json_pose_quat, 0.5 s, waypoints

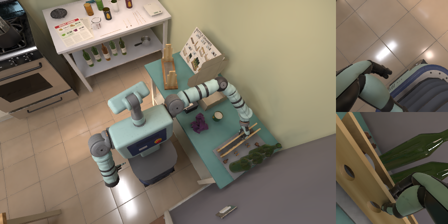R -268 -635 917, -2 26 -97, -100 -8 0, 5, tips 13 30 105, 18 47 106, 3 48 105. L 32 267 469, 15 -77 -62, -1 -63 78, 81, tips 13 10 103, 18 -89 104, 3 -90 105. Base. Camera -309 46 2036, 36 -24 -90, -47 -88 4
{"right": {"position": [-0.268, -0.635, 0.917], "rotation": [0.088, -0.730, 0.671, 0.096], "gripper": 0.005, "thumb": [0.013, 0.030, 0.105], "index": [0.018, 0.047, 0.106], "middle": [0.003, 0.048, 0.105]}, "left": {"position": [0.032, 0.267, 0.469], "rotation": [0.431, 0.899, 0.026, 0.070], "gripper": 0.081, "thumb": [0.013, 0.010, 0.103], "index": [0.018, -0.089, 0.104], "middle": [0.003, -0.090, 0.105]}, "base": [0.000, 0.000, 0.000]}

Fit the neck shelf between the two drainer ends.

{"right": {"position": [-0.268, -0.635, 1.003], "gripper": 0.000, "thumb": [0.015, 0.047, 0.098], "index": [0.017, 0.034, 0.100], "middle": [0.003, 0.043, 0.103]}, "left": {"rotation": [0.432, 0.899, 0.027, 0.069], "middle": [0.003, -0.089, 0.105]}}
